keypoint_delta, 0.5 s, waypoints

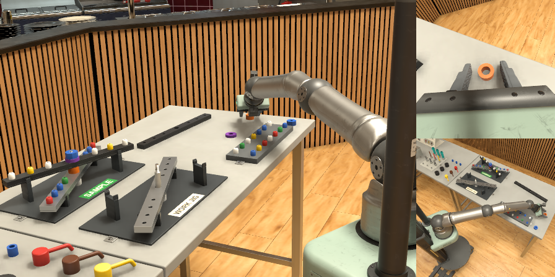R 128 599 1987, -5 61 79, 100 0 6, 53. Base. Camera 1422, -1 33 94, 100 4 0

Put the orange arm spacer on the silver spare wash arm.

R500506500540501503460501497 B500500500
